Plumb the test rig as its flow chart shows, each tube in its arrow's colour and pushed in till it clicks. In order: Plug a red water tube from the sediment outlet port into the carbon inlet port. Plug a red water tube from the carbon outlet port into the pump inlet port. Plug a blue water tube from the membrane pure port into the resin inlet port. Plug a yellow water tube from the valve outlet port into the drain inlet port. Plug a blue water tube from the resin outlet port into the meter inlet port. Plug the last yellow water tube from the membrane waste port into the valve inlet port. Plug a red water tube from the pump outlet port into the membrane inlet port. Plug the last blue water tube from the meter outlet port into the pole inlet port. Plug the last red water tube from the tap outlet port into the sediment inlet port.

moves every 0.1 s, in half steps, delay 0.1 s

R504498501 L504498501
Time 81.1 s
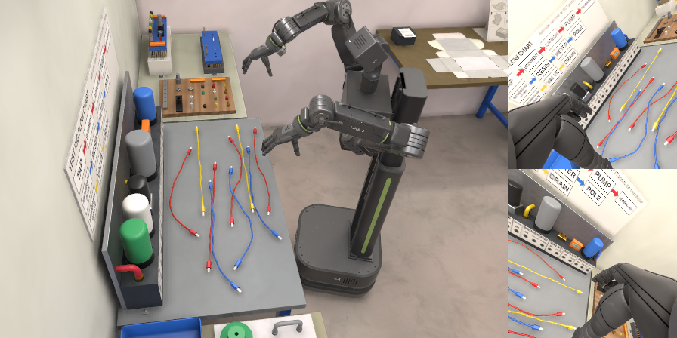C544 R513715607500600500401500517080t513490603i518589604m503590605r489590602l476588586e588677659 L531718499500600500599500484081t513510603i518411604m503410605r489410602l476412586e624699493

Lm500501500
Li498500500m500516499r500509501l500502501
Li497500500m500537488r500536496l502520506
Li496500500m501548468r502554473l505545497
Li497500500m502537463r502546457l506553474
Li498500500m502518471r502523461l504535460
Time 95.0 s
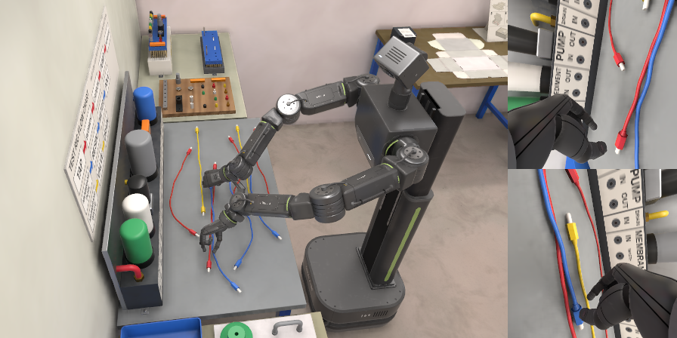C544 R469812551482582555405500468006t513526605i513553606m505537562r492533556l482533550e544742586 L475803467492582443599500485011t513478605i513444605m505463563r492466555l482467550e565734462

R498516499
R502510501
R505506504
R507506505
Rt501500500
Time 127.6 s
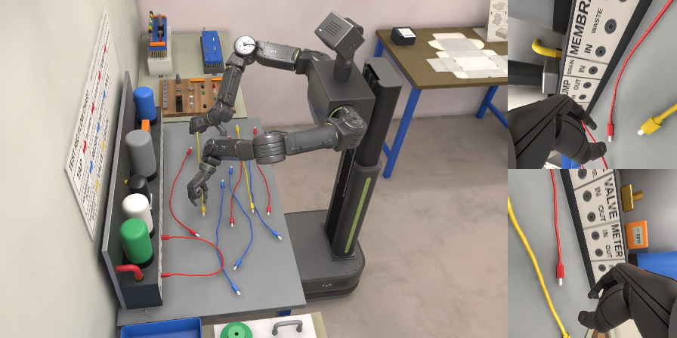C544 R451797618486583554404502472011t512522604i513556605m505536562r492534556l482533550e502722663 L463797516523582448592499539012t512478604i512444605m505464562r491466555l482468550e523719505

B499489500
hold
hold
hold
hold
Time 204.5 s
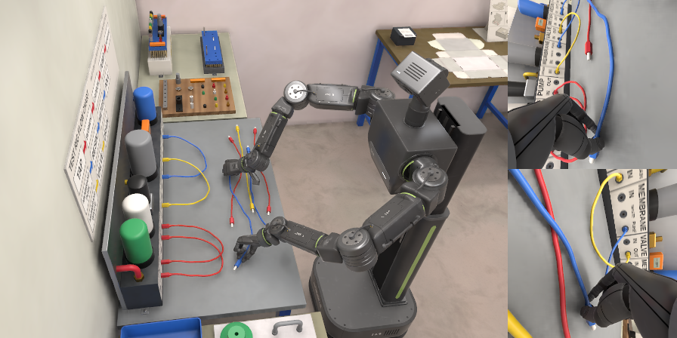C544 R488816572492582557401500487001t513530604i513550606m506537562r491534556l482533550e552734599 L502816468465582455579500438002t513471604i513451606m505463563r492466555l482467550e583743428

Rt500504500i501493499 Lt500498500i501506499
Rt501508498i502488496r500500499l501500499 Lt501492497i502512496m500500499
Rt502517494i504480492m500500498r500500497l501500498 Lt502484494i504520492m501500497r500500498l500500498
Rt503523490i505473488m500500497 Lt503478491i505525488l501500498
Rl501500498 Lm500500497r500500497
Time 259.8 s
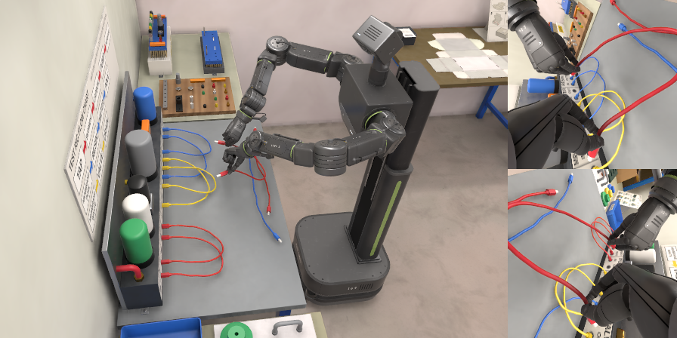C544 R485778576446582518484511402000t513531604i514547605m506537554r491536548l482535543e534720660 L489778539456584467545489411000t512469605i514455606m505462553r491464547l482465543e566709484

R499500459484478502500r500499503l500499503 L501500520515526506500t503477490i505525488
R499500471488484502500t501508498i501493498 L501500513509518504500t502483493i504519492
Rt501509497i501492497 L501498509506510502500t501488496i502513495
Rm500500498r500501498l500501499 Le495496507
Rt500506498i500494498
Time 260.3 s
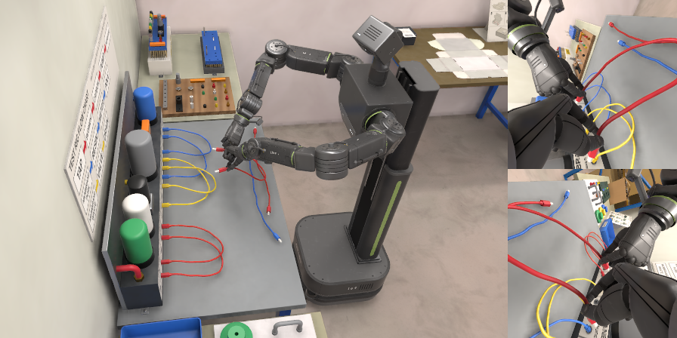C544 R484778568444583504497502400000t513532604i514548605m506537557r491534551l482533546e534723658 L488778542449584482530498405000t512469605i514454606m505462553r491464547l482465543e567711482

hold
Rt501506498
Rt501507498l501500499
Rt501508497i501492497m500501499r500500499
Rl500500498
Rm500501498r500501498 L506500502
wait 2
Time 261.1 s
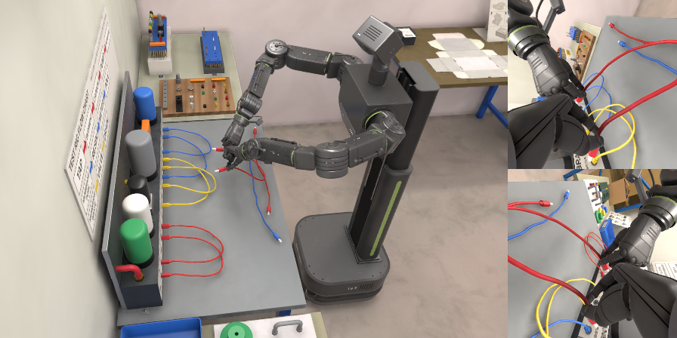C544 R484778568444583503497502400000t512531604i514547605m506538554r492535548l482535543e534723658 L488778543449584482530498405000t513469605i514454606m505462553r491464547l482465543e567710483

hold
hold
B506505500
B516514500
B528524500
B536531500
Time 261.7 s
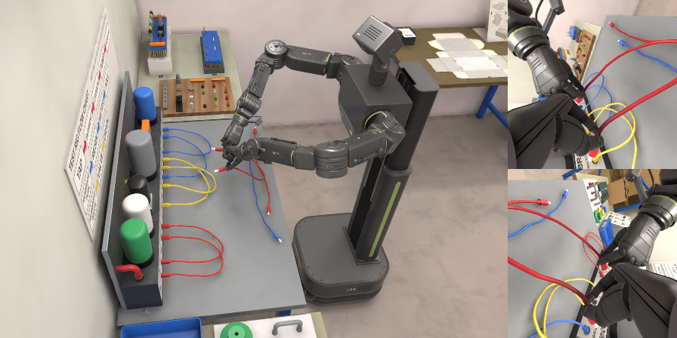C544 R483777566443582503497501400000t512531604i514547605m506538553r492536547l481535543e531723655 L487777541449584482530498405000t513469605i514454606m505462553r491464547l482465543e564710480

B542536501
B544538501
R506496502500500500500 B543537500
R507496503 B538533500
B530527500
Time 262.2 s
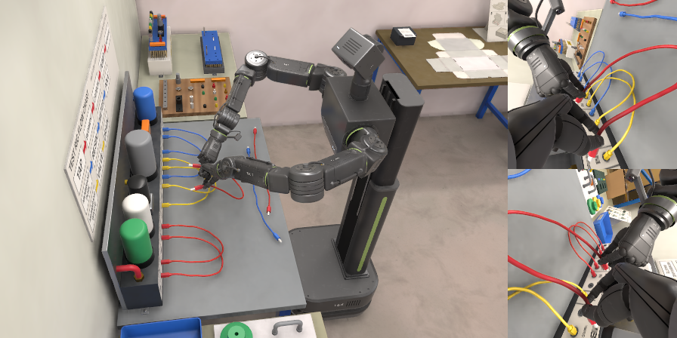C544 R462778542444583503497502400000t512531604i514547605m506538553r492536547l481535543e512723632 L466778517449584482530498405000t513469605i514454606m505462553r491464547l482465543e546710458

B521518500
B510508500
hold
Rt501507498i501494498
Rt501509498i501493498
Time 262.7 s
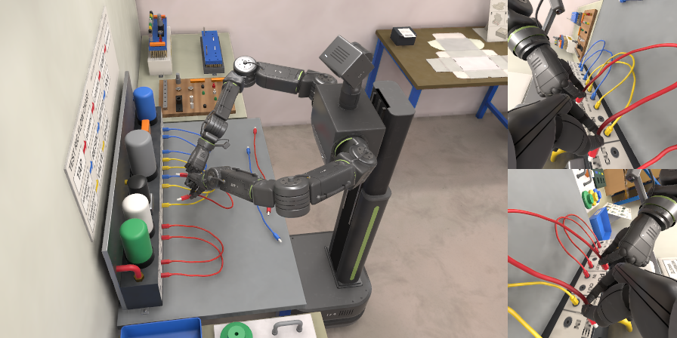C544 R454778532444583503497502400000t512531604i514547605m506538553r492536547l481535543e503723623 L458778507449584482530498405000t513469605i514454606m505462553r491464547l482465543e537710448

L499502497
hold
Rt501507498i501493498
Rm500499501r500499501l501500501
hold
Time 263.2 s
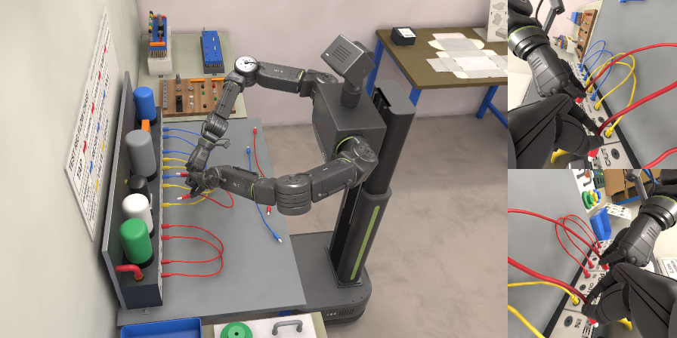C544 R454778533444583503497502400000t512532604i513548605m506538553r492536547l481535543e503723623 L458778508449584482530498405000t513469605i514454606m505462553r491464547l482465543e537710448

Rt501508498m500499502
hold
hold
hold
hold
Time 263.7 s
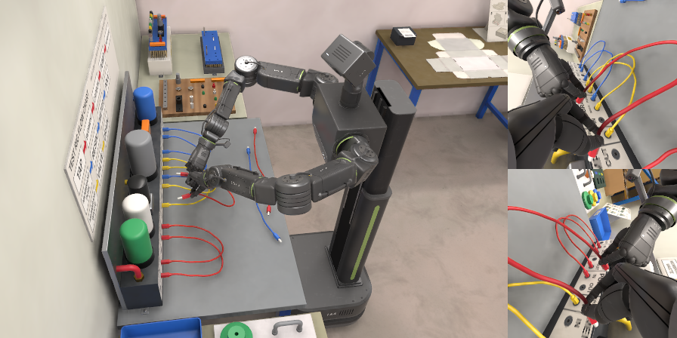C544 R454778533444583503497502400000t512532605i513548605m506537555r492535548l482534544e503723623 L458778508449584482530498405000t513469605i514454606m505462553r491464547l482465543e537710448

R499508502500498500500 L499508502500504500500
R493522501500494500500 L494522500500508500500
R483546500501490498500 L484548498500514500500
R473568498500484496500 L474568494500522500500
R467582497500482496500 L466584493499526502500
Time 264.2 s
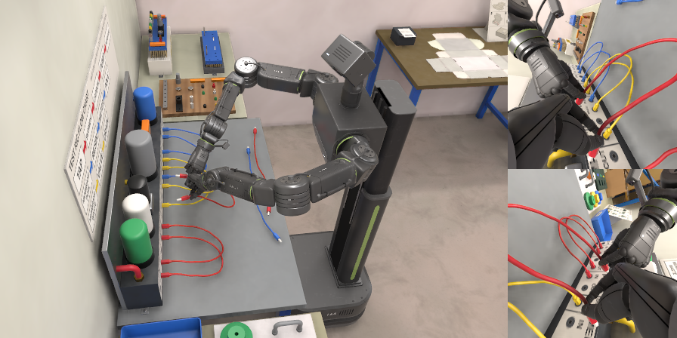C544 R453782533444583502500502400000t512532605i513548605m506537555r492535548l482534544e503725622 L457781508449584484526498404000t513469605i514454606m505462553r491464547l482465543e536712449

R463588496500480496500t501508497i501492497r500500501l500500501 L464590492499530502500t501486496i502517494
R465582497500480496500 L466584493501528503500t501484494i502519492
R467570497499484497500m500500501r500500502 L468572494501524503500t501482493i502521491
R468548498500488500500l500499501 L470550494499516502500t500480492i500522490
R473528498m499500502 L474528496499510502500t500478490i501524488
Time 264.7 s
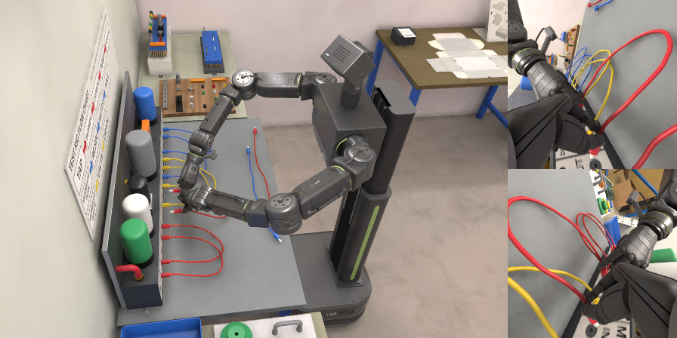C544 R445799532448585495514502401000t512532605i513548605m506537555r492535549l482534545e502736615 L449799506447584495507498400000t514469605i517455606m505462553r491464547l482465543e533735451

R481510499r500499501l501499501 L481512499t502477490i503525488
R489502500 L487502499t502480492i503522490
R496498500 Lt501486495i502516494
R499498502500500500500r500500499l500501500 Lt501489496i502514495
R502498501m500500499r500501499
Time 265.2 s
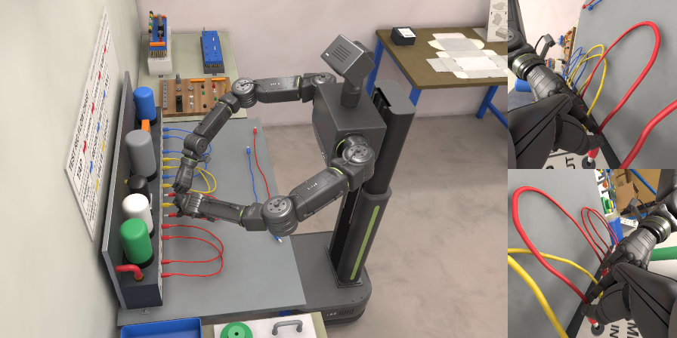C544 R441803531448585493517502401000t512532604i513548605m505537557r492534551l482533546e502741612 L445803506446584497503498400000t513469605i514454606m505462552r491464547l482465543e531741455

Rl500501499
hold
hold
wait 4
R500496500 L500500500
R496496499 L496500500
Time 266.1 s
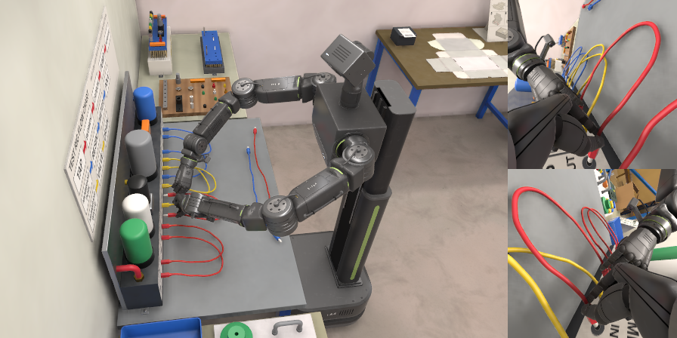C544 R441803531448585493517502401000t512532604i513548605m505537556r492535550l482534545e502741611 L444803506446584497503498400000t512470605i514455606m505462553r491464547l482465543e531741455

R494498498 L491500501
R492498499 L489500500
R490498498 L489500500
R489498500 L491500501
L494498500
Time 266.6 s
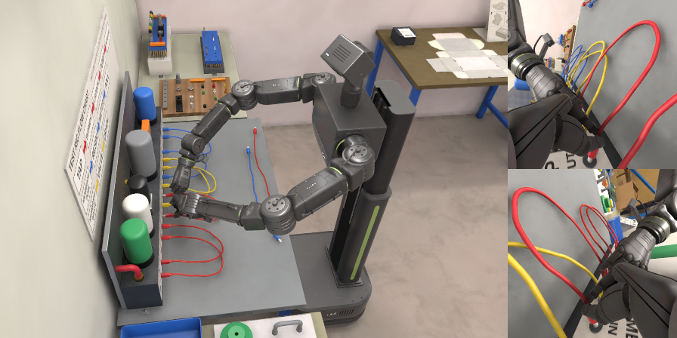C544 R438803531448585493517502401000t512532604i513548605m505537556r492535550l482534545e502742610 L442803506446584497503498400000t512470605i514455606m505462552r491464547l482465543e530743457

hold
R500498500 Lt501486496i502514495
Rm500501499r500500499 Lt502484495i503516494
Rt501509497i501492497 Lt502482493i504518492
Rt501510497i502490497l500500499 Lt502480492i504521491
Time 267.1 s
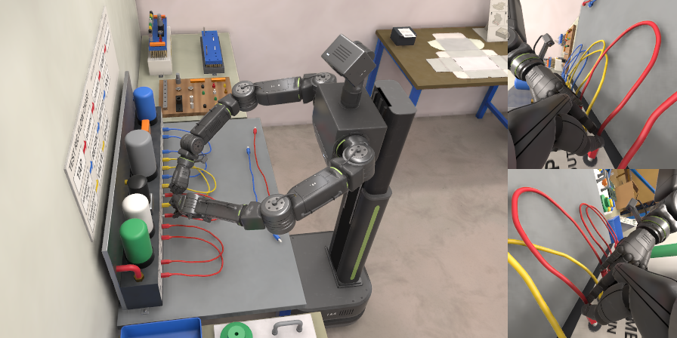C544 R438803530448585493517502401000t512532604i513547605m505537556r492535550l482534545e503743609 L441803505446584497503498400000t512470605i514455606m505462553r491464547l482465543e529743458

R496500500t501511496i502489496 L496498500t503477491i505524489
R489500500t501512496i502488496 L487498499t503477490i505525488
R483500500t501514495i502487495 L482498497
R480502501t501515495i502486495 L480500496t502480492i504522490
R482502501t501511496i501490496m500499500l500500501 L481500494t502482493i504520491
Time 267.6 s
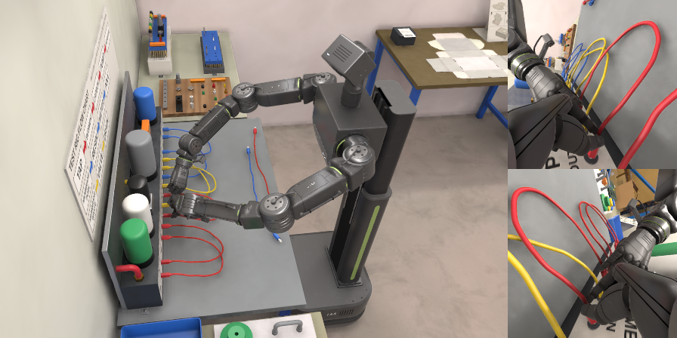C544 R436803530448585493517502401000t513531605i514547605m505538555r492535549l482534544e503744607 L440803505446584497503498400000t513469605i514455606m505462553r491464547l482465543e529744460

R480502501t501513496i501489496 L481500494t502480492i504522490
R478502502t501514495i502488495 L481504494t502478491i504524489
R476504506t501515495i502487495 L480504492t503477490i505525488
R477504508t501516494i502485494 L479504487t502477490
R475506509t501517493i502484493l500500499 L476506484
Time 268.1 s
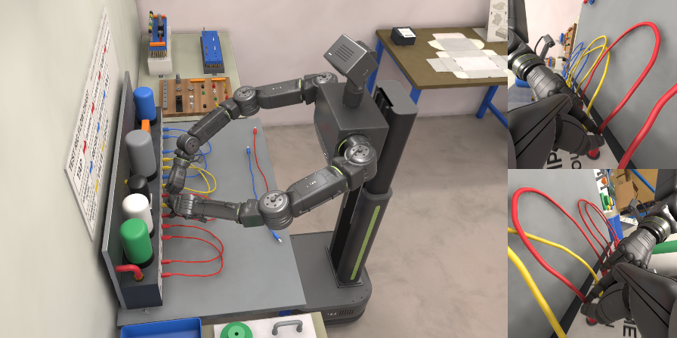C544 R434803530449585493517502402000t514532605i514547605m505537555r492535549l482534545e503746603 L438803505446584497502498400000t514469605i514454606m505462553r491464547l482465543e527745463

R474506511t501518493i503482493m500500499 L478506485
Rt501519492i504481492r500500499
R479504509 L486506492
R494504504t499520491i502477489m500501499r500501499 L494504498e501490492
R502502501m500501498l500501499 L503502503
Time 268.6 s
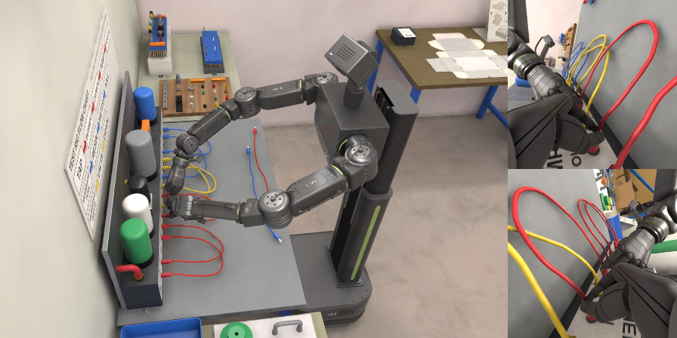C544 R434803531449586492518502402000t515534604i513549606m505537554r492535548l481534544e503746602 L437803504446584497502498400000t516465604i514451607m505462553r491464547l482465543e527746465

R512500498r499501499e496482520 L510500508
R514500497 L513498510
R513498499
hold
hold
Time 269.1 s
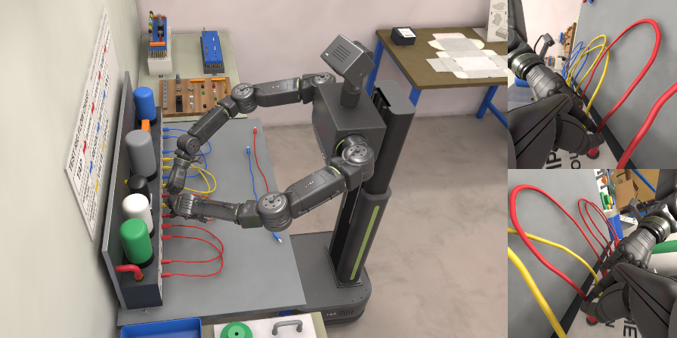C544 R434803530448585493517502401000t515534604i513549606m505538553r491536547l481535543e502743606 L438803505446584497503498400000t515467604i513452607m505462553r491464547l482465543e528743461

hold
R506496502 B500500500
hold
hold
hold
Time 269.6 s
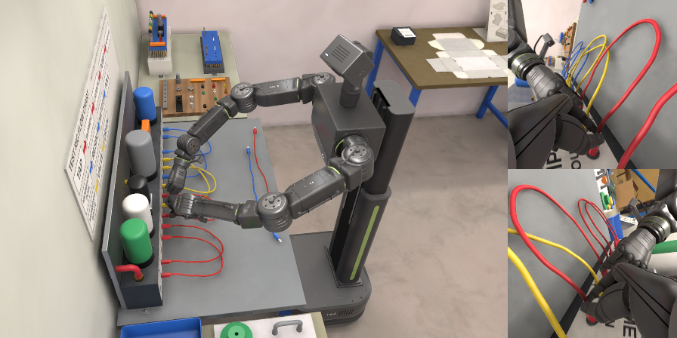C544 R434803530448585493517502401000t515534604i513549606m505538553r491536547l481535543e502743606 L438803505446584497503498400000t515467604i513452607m505462552r491464547l482465543e528743460

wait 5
Rt500516493i504480492m500500501 Lt500483493i505523490m500500501r500500501
Rt498504497i501492496m500499504r500500502l501499503 Lt499494497i502509496m500501504l501501503
Rt498492500i500503499m500499507r501497505l501498505 Lt498507500i500494500m500501506r500501504l501502505
Rt498489500i500507499m500499508r501498504l501498506 Lt498510500i499491499m500502507r500502507l501502506
Rt498489501i499509500r500499503 Lt498510500i499490498m500500503
Rt499493501i499506501r500500502 Lt499507500i499494499m500500502l500501502
Rm500500501l500500501 Lt500502500m500500502r500500502l500500501
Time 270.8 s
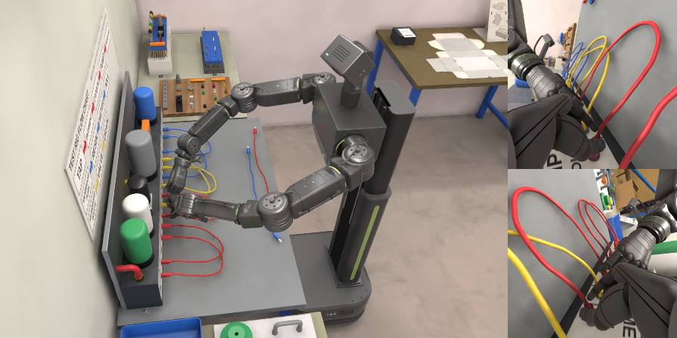C544 R435803530448585493517502401008t513525604i513554605m505537561r492534552l482533549e502743606 L439803505446584497503498400008t513476604i513446605m506464560r492466553l482467549e528743460

Rt500500499m500500501r500500502l500500501 Lm500500502
R504496500t500501500i500499500 L504496501i500501500m500500502
R511494500r500500502 L508494501
R514486502 L513484501
R520476504 L519474501500498500500
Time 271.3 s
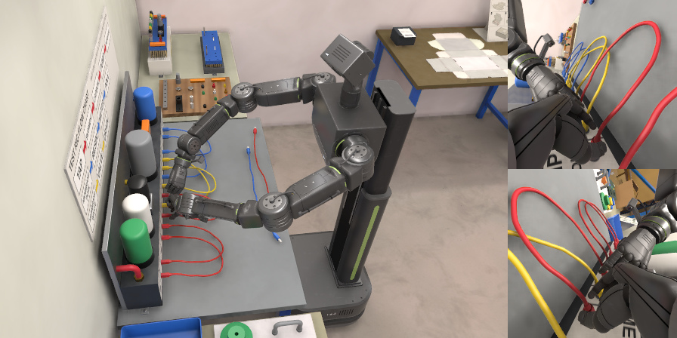C544 R435802530448585493517502401011t513522605i513557606m505536562r492534554l482533550e502743607 L439803505446584497503498400012t513478604i513443605m506464562r492466555l482467550e528743460

R522466505502506501500 L523464496498492499500
R526460506504510501500 L529460488496486499500
R523464507506518500500 L531462476494476500500
R520472508508524501500 L531470465492468499500
R519482507511528500500e496440490 L531480456490460498500e509412482
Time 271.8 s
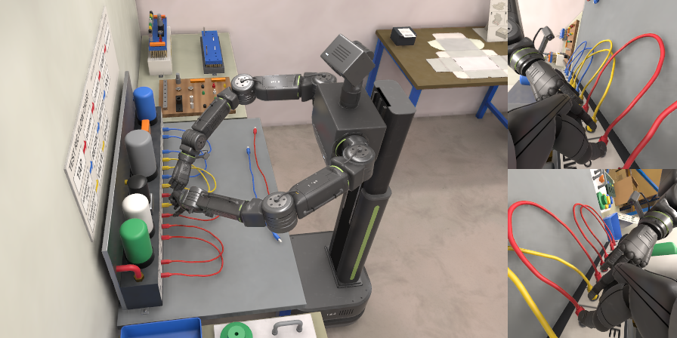C544 R439796531447585497511504401011t513523605i513556606m505537562r492534555l482533550e501735611 L443796503447584491510496401012t513478604i513444605m506464562r492466555l482467550e531735453

R519488507511532500500 L530488452488456497500e504410495
R516494509511532500500 L531492450489456496500e508424497
R515496510511534500500 L532496453491456496500e513458490
R515498510511534500500 L530498452491454496500e516490483
R514498508510534502500 L528498451491454496500e517506479
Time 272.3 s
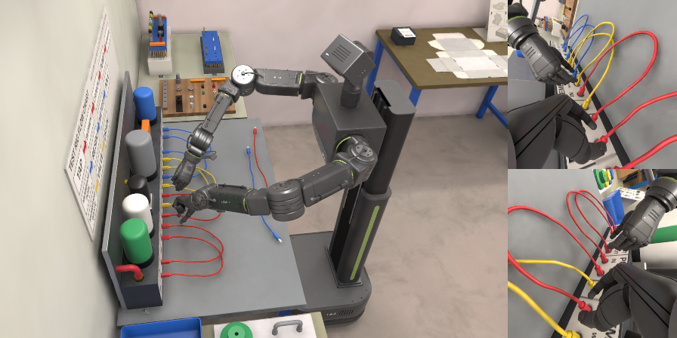C544 R442794533449584516489512401011t513523605i513556606m505537562r492534555l482533550e501725609 L449794492454583469539488409012t513478604i513444605m506464562r492466555l482467550e533719450

R514498508508534501500 L527498448493454497500
R513498510506534500500 L525496448493454497500
R513498510506532500500 L525496448494454498500
R513498510504532500500 L527498448494454498500
R513498512504534500500 L527498448496454500500
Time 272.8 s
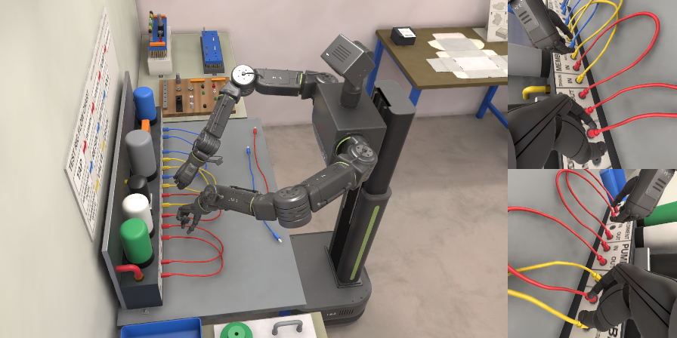C544 R445794536454583533466518408011t513523605i513556606m505537562r492534555l482533550e500723606 L455794480470582452566482427012t513478604i513444605m506464562r492466555l482467550e538720445

R514498512502534501500 L527498448497454501500
R515498510501534503500 L527498448499454502500
R515498510499534504500 L528500447501454503500
R513498512495534507500e499500487 L528498447501454507500e513506488
R512500513493532508500 L528498447501454509500e513504488
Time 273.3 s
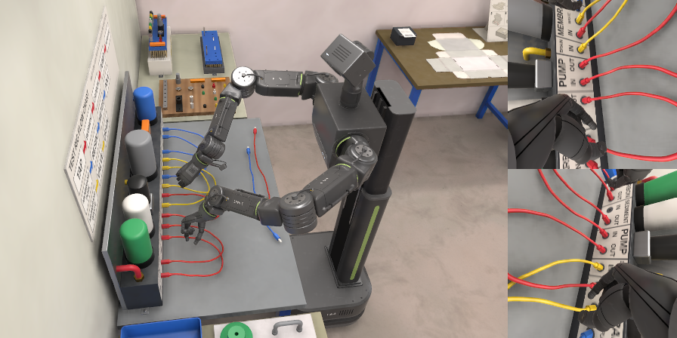C544 R448794538463582544444518419011t513523605i513556606m505537562r492534555l482533550e500723603 L461794469487582444587482454012t513478604i513444605m506464562r492466555l482467550e541721441

R512500513493532508500 L527500448500456511500e513506488
R513502512494532509500 L527502448500456511500e513510488
R513506512494532510500 L527504448502456512500e513514488
R514508512494532510500 L527508448502456512500e510514491
R514510512494532510500 L527510448500456511500
